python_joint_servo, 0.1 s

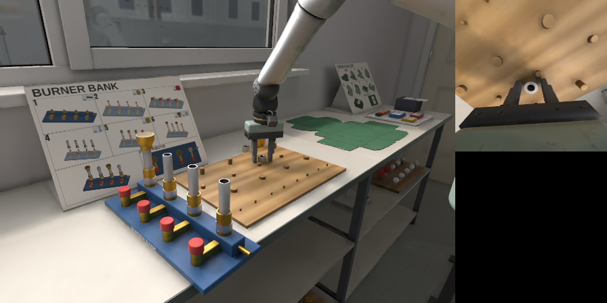R joints 60 58 -13 86 18 39 18, 248 -550 24, 0 0 -100, 99 -17 0, 41. Torso joints 544. Base. Camera 655 156 358, -35 -86 -36, -93 37 1
arm.servo_j([1.054, 1.008, -0.232, 1.495, 0.310, 0.674, 0.318])
arm.gripper.move(0.041)
torso.move(0.544)
base.move(0.000, 0.000, 0.000)

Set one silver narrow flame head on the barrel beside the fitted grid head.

arm.gripper.move(0.001)
